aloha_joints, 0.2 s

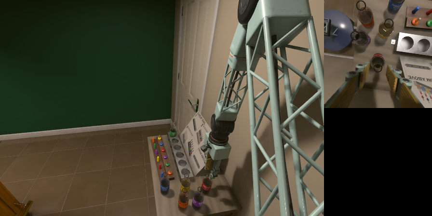R joints 17 41 131 -2 8 75, 577 -167 204, 0 0 -100, 100 0 0, 50. Torso joints 314. Base. Camera 69 195 967, 84 -14 -52, -16 -99 0
[0.295, 0.719, 2.284, -0.027, 0.136, 1.301, 0.29, 0.314, 0.000, 0.000, 0.000]

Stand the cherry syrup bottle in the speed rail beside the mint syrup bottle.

[0.295, 0.759, 2.283, -0.036, 0.096, 1.310, 0.29, 0.314, 0.000, 0.000, 0.000]
